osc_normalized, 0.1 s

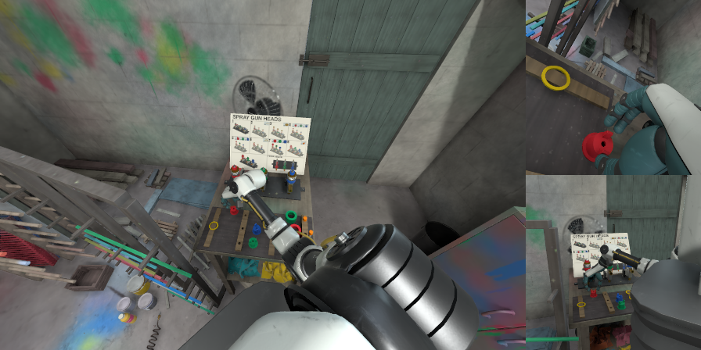R 505 -254 853, -1 -1 -100, 84 54 -1, 34, tips 15 22 124, 24 71 125, 6 71 125, -10 40 66, -21 39 60. Base. Head -40 45. Camera 55 -56 1538, 54 -45 -71, -64 -77 0

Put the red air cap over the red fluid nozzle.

[-0.003, 0.002, -0.034, 0.000, 0.000, 0.000, 0.30, 0.000, 0.000, 0.000, 0.000, 0.000, 0.000, 0.000, 0.000, 0.000, 0.000, 0.000, 0.000, 0.000, 0.000, 0.000, 0.000, 0.000, 0.000, 0.000, 0.000]
